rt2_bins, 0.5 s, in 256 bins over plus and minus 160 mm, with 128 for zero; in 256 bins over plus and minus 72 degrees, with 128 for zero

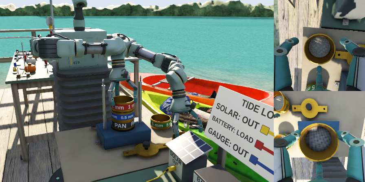R 490 91 185, 27 -1 -96, -48 -87 -13, 99, tips 0 -61 147, 49 28 147, -48 28 147. L 665 314 73, 32 3 -95, 54 -82 16, 122, tips 0 70 147, 60 -35 147, -60 -34 147. Base. Camera 1502 -247 579, -88 36 -31, 38 93 0

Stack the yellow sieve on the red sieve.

0 128 128 124 128 128 128 63 128 113 128 147 140 130 109 139 130 128 128 110 128 128 129 64 128 126 128 122 131 128 133 131 128 128 128 128
